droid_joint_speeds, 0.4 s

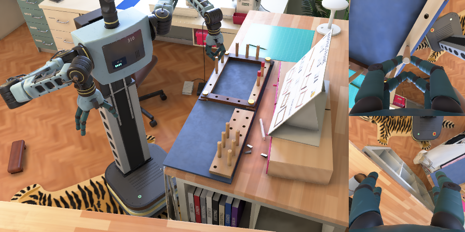R joints 115 69 -87 110 109 -111 -45, 401 -300 1218, 0 0 -100, 0 100 0, 112, tips 19 -66 131, 19 66 131, -19 66 131, -19 -66 131. L joints 72 134 -80 142 -86 78 -111, 216 441 1045, 2 3 -100, -51 -86 -4, 8, tips 19 11 130, 19 -13 131, -19 -4 128, -19 6 127. Torso joints 767. Base. Camera 1310 -572 2049, -61 40 -69, 62 78 -9

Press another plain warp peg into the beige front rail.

[0.00, 0.00, 0.00, 0.00, 0.00, 0.00, 0.00, 0.00, 0.000, 0.000, 0.000, 0.000, 0.000, 0.000, 0.000, 0.000, 0.000, 0.000, 0.000, 0.000, -0.02, -0.01, -0.05, -0.01, -0.04, -0.05, 0.01, 1.00, 0.000, 0.001, 0.002, 0.000, 0.000, 0.000, 0.000, 0.000, 0.000, 0.000, 0.000, 0.000, 0.000, 0.000, 0.000, 0.000]
